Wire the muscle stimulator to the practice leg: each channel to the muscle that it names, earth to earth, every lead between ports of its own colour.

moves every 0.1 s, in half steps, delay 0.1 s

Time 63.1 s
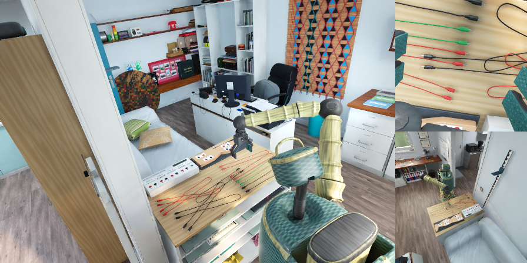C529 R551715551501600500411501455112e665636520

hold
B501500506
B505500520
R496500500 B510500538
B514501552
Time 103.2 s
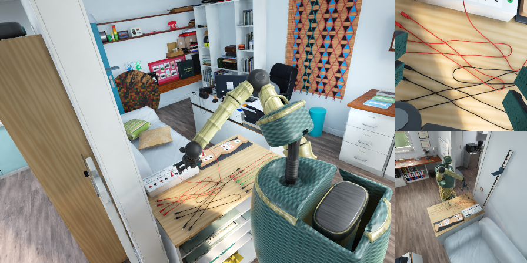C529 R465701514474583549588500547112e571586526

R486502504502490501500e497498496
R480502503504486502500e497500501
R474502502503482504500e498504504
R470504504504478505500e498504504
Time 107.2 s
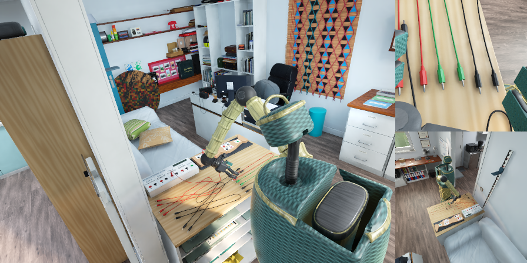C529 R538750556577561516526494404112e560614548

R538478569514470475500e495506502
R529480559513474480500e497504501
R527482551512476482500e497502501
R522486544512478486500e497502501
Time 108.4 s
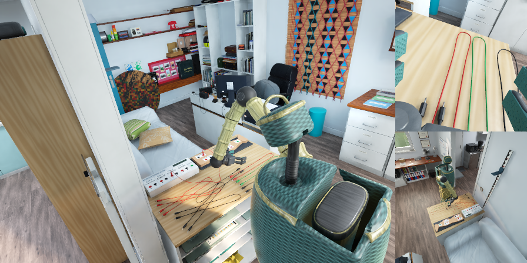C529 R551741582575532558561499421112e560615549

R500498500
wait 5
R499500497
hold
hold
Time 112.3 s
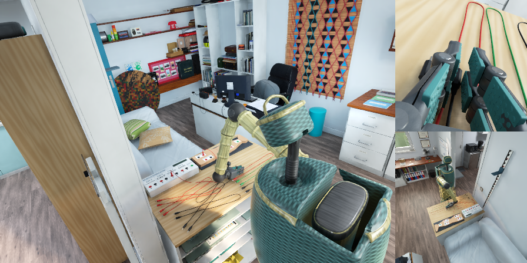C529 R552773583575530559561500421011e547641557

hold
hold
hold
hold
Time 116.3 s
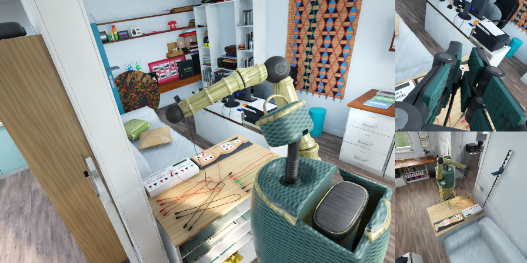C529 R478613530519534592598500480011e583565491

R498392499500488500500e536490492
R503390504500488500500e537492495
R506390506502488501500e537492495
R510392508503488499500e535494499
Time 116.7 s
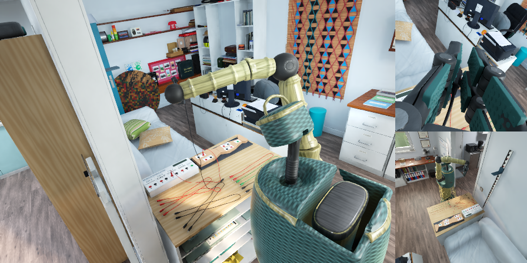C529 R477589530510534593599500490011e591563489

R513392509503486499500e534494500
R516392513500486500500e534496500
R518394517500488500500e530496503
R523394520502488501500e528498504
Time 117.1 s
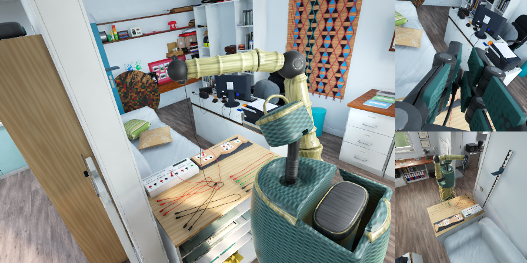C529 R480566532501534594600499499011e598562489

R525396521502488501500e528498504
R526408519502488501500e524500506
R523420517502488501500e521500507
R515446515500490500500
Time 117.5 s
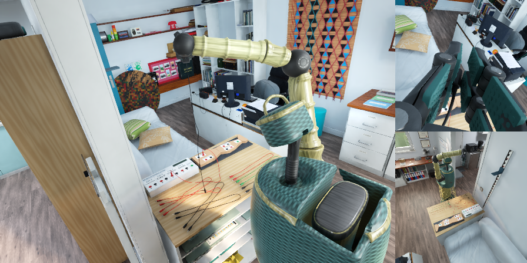C529 R485544536493534594600500508011e604562490

R509468509500494500500
R503486504
hold
hold
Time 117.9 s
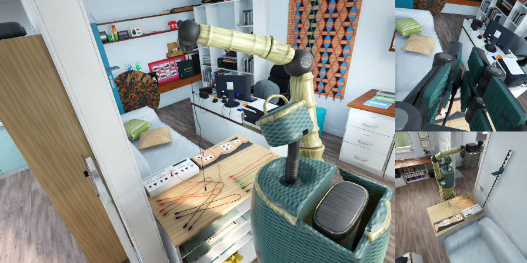C529 R488536539488534593599500513011e606562491

R500500500
hold
hold
hold
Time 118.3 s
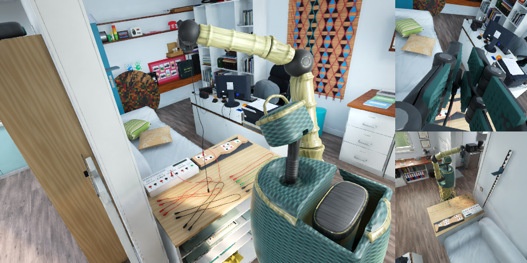C529 R488535539488534593599500513011e606562491

hold
hold
hold
hold
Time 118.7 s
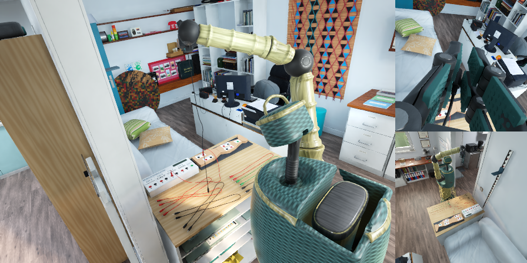C529 R488536539488534593599500513011e606562491

hold
hold
hold
hold
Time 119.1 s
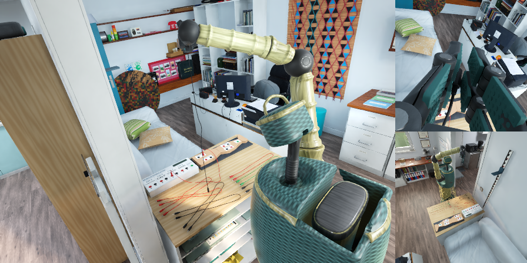C529 R488536539488534593599500513011e606562491

hold
hold
hold
hold
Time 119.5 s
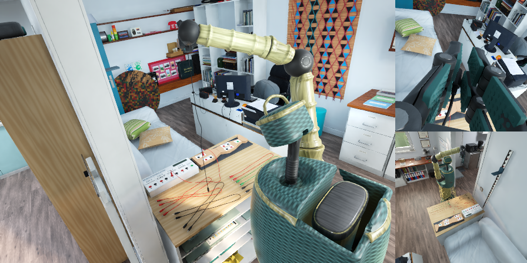C529 R488536539488534593599500513011e606562491

hold
hold
hold
hold
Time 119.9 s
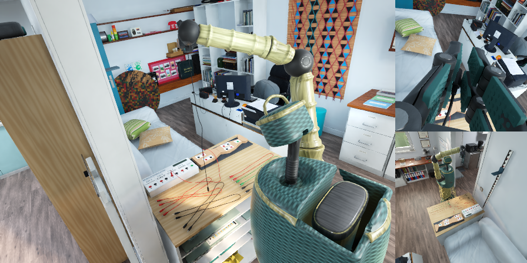C529 R488536539488534593599500513011e606562491

hold
hold
hold
hold
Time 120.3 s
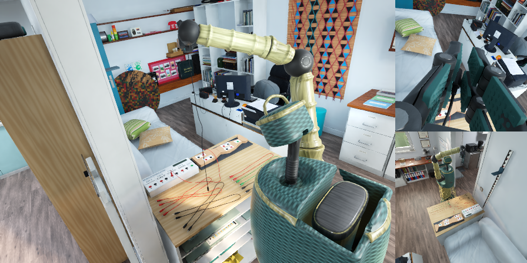C529 R488536539488534593599500513011e606562491

hold
hold
hold
hold
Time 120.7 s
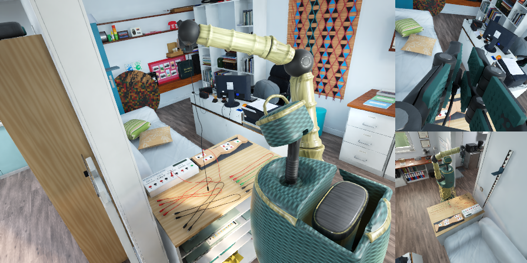C529 R488536539488534593599500513011e606562491

hold
hold
hold
hold
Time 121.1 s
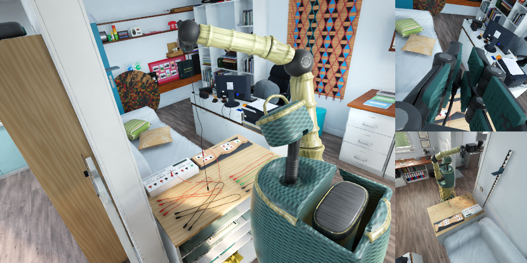C529 R488536539488534593599500513011e606562491

hold
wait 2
R502500501
R509500512498506499500
R520498529496512500500
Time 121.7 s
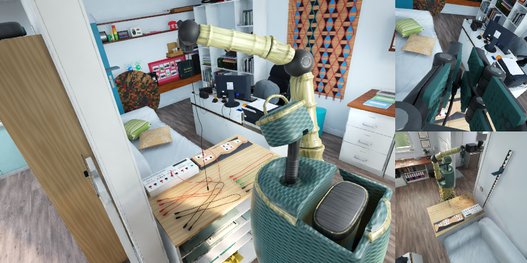C529 R488536539488534593599500513011e606562491

R536498552491522500500e487504511
R550500571488532500500e478506515
R556500581488538500500e472508514
R557498579488538500500e468508517
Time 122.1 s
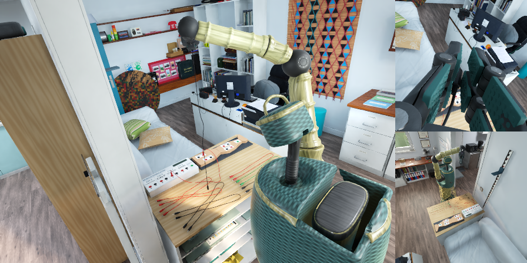C529 R496535549502540592600500497011e604562493

R558498578487538502500e466510520
R560498578487538502500e463512521
R560500581487538502500e460516526
R560500581488538505500e459518530
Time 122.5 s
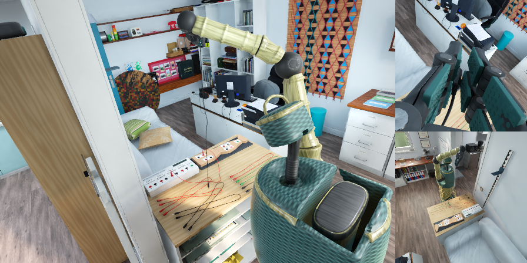C529 R508535566526549583595500470011e597565497

R559506580490538506500e458516522
R559514576490538506500e455512507
R556530568490538506500e462510502
R556544560491538509500e474510506
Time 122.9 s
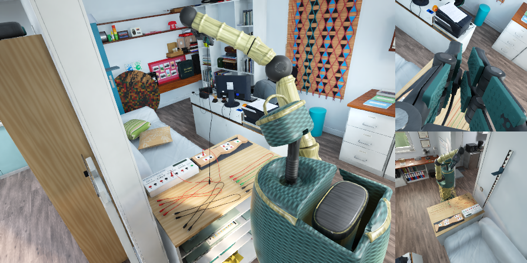C529 R521537584545558568583500445011e588568502

R554556555491538509500e479508505
R554564551491536509500e483506502
R552570547491536511500e485506503
R549572540493536512500e484508505
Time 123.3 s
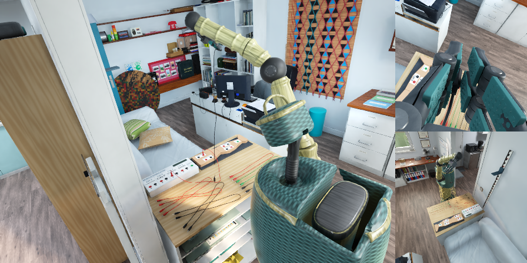C529 R533549597558565549565500424011e583570503

R549572539493536512500e485508510
R549574539493536512500e490510515
R549574539493538512500e491512520
R549576539495538513500e494512524
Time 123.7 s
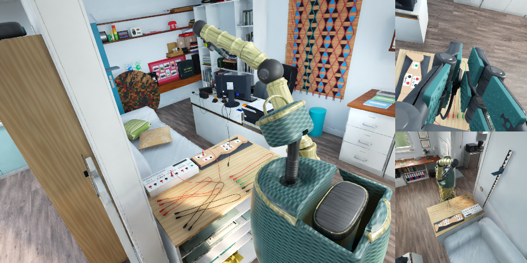C529 R544565605562573529542500409011e580571505

R548574538498536512500e499514527
R548574538498536512500e502516533
R547574539498536512500e507516538
R548574542498536515500e512518541
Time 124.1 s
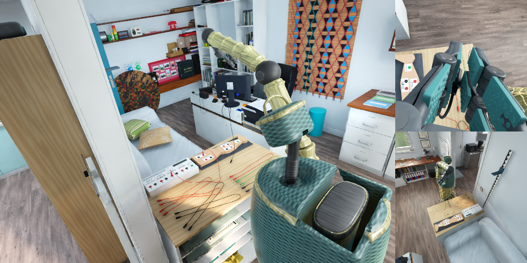C529 R555581614561579509514501401011e580574511

R545576543499536513500e512520541
R543574542501536514500e517520544
R541574541502536513500
R541576541504536514500
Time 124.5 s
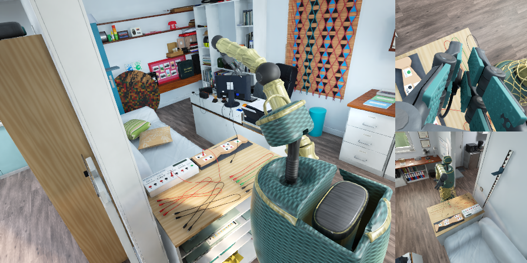C529 R565598623553585493487500401011e582578520

R540574543504536514500
R538574544504536514500
R535576544507538513500
R532576545508538511500
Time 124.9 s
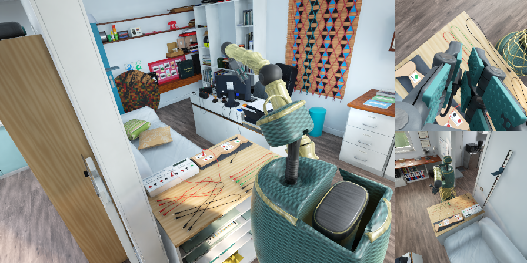C529 R574615633541590482460500408011e588584530

R530574544508536511500
R529574548509536512500
R526576548509536512500
R523576549510536510500
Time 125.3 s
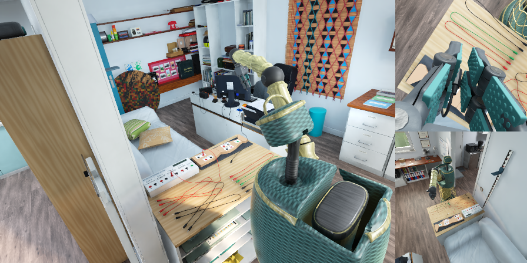C529 R581631643527594478436500423011e594589539

R519576549511536509500
R516576550511536509500
R511576550511536509500
R508576552512536507500
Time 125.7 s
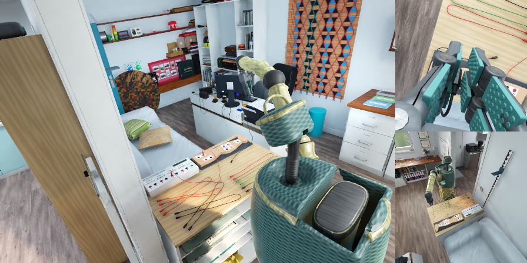C529 R585649654515597479418500443011e598596548

R501576553515536506500e512532532
R493576553515536506500e510534531
R486576550513538505500e500536530
R477578549514538503500
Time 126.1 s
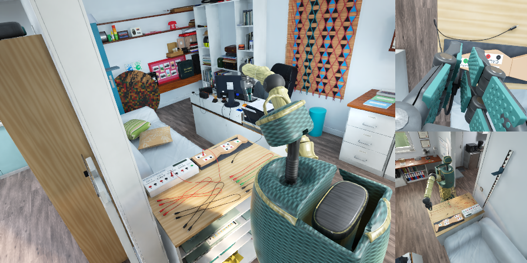C529 R586666666505599485405500468011e601605555

R466580545515536502500
R456578538515536502500
R449578527516536500500
R442580518516536500500
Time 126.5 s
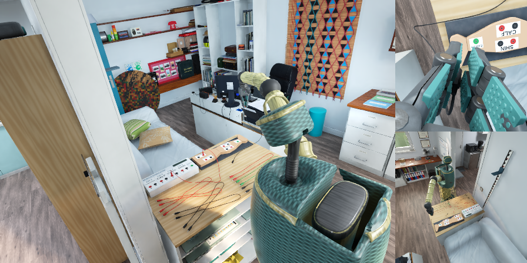C529 R580683676501600494400501496011e596613561

R438580509514536499500
R436580501514536499500
R437580495515536497500
R440582490515536494500
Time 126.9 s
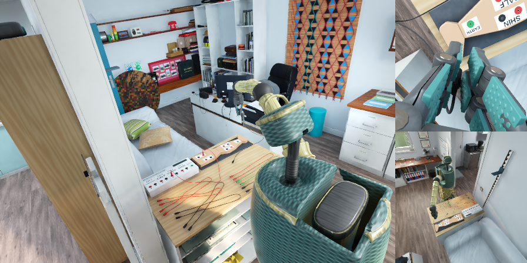C529 R568701679501600504403500523011e585616560

R440582485513536493500
R442584484512536495500
R445584483512536495500
R450586484511536492500
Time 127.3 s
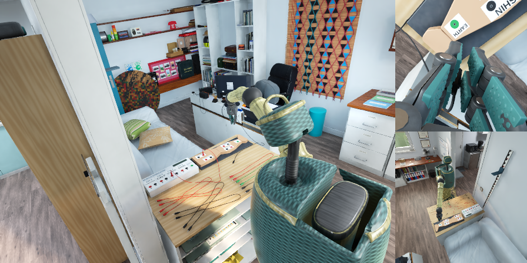C529 R555720677508599513413501549011e568621558

R451588482510536490500
R453582481509534491500
R471550486507522495500
R491514495
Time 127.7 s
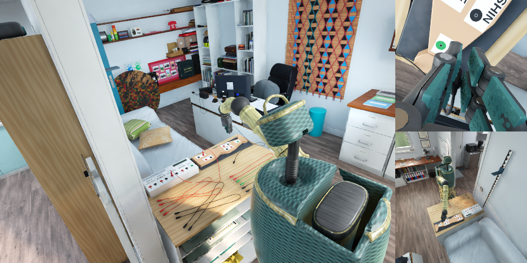C529 R544739673518597517429501571011e551633555

hold
hold
R498500499
R496504498500502500500
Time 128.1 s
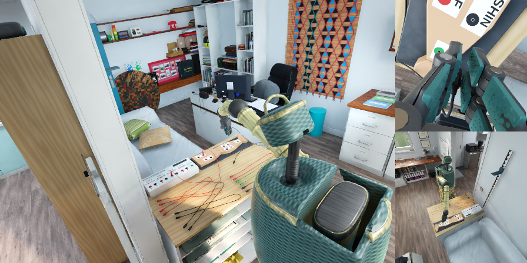C529 R544741673519596518432500573011e548634554

R485526494502516496500
R474550490507528492500
R473550492508526490500
R482530495504516493500
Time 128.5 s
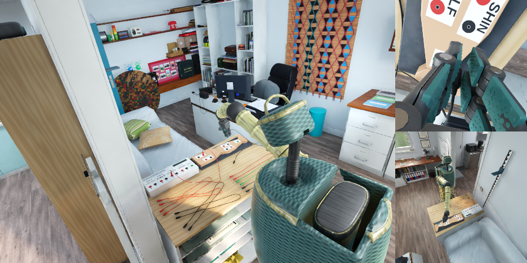C529 R540746672524596517440500580011e543641554

R496510495501508498500
hold
hold
hold
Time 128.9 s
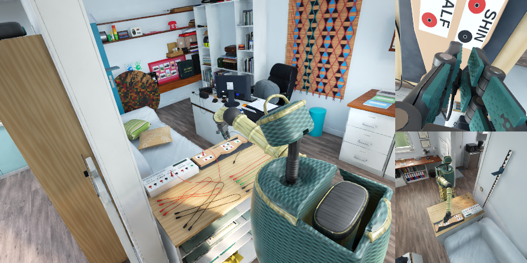C529 R539750671528595517446501584011e539645553

hold
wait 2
R500498500
hold
hold
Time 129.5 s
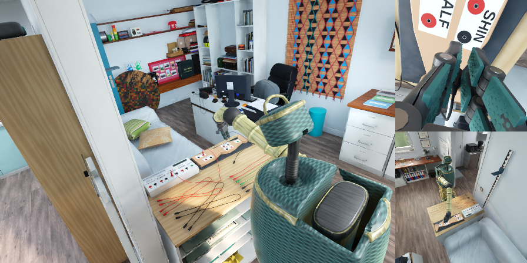C529 R538750671528595517446501584011e539645553

hold
R485516490502500496500
R476532482503500495500
R479540484
R492536493
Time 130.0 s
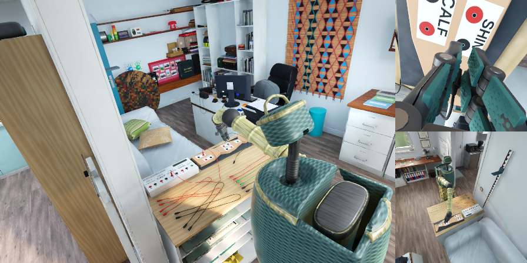C529 R536754669529594518446501584011e536648552

R499528497
R500516500
R498504499
hold
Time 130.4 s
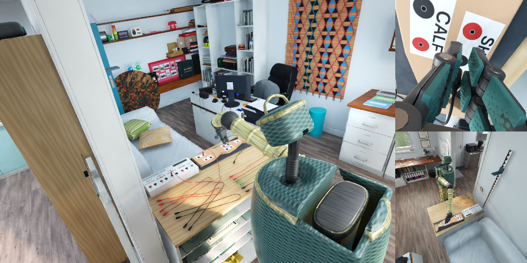C529 R535760669530594518446501584011e535651552

hold
hold
R499502502
R499504502
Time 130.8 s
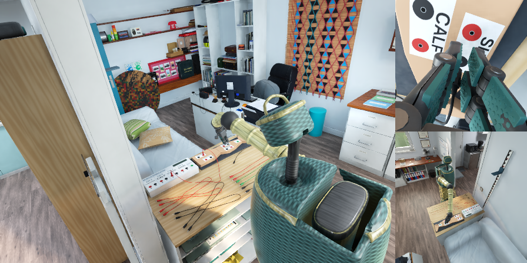C529 R535760669530594518446501584011e535651552

R501506503501500498500
R502508501
R500510500498500504500
R500514500496500507500
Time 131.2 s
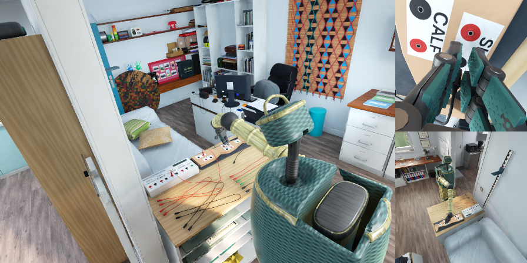C529 R535761669531593518446501584011e535653552

hold
hold
hold
hold
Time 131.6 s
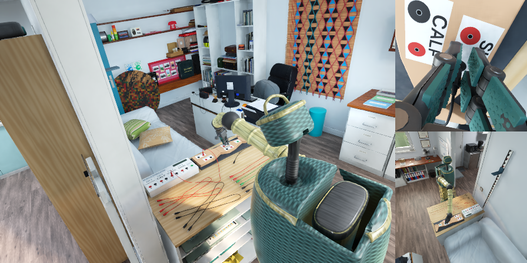C529 R535762669528595517447501585011e537653554

R502506501497500505500
R502512501495500509500
R502524501496500507500
R500540500
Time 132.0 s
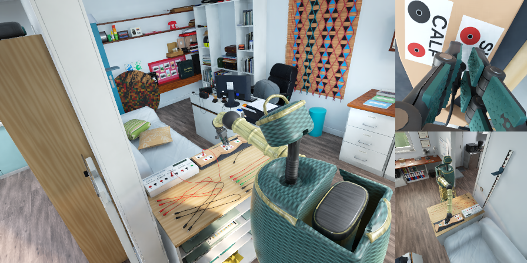C529 R535762669525595515447501585011e538652555

R500548500
R502544501
R502506505503500499500
hold
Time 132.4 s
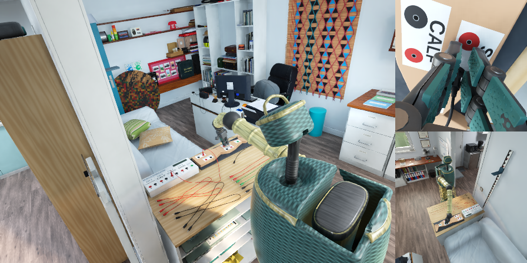C529 R535765669525596514447501585011e538654556

hold
hold
hold
R501504503
R502502501
